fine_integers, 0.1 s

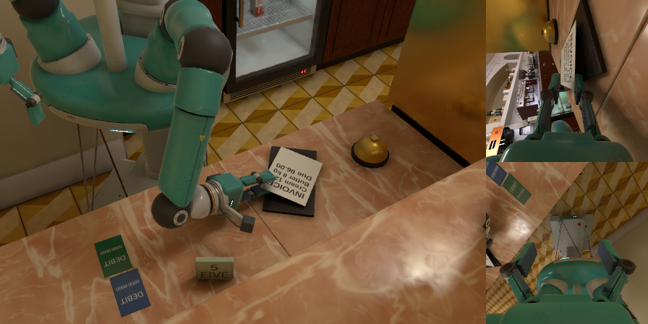R 505 44 258, 0 0 -100, 0 -100 0, 96. L 340 469 38, -74 61 -28, 22 -18 -96, 22. Camera 1018 578 785, -69 -16 -71, -25 97 2
50450,4384,25756,31416,12,-29,9599,33986,46861,3830,-17245,-8064,6021,2198

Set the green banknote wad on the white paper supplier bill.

50432,4378,25771,31418,12,-10,9600,34440,46463,3805,-18712,-8726,5524,2200
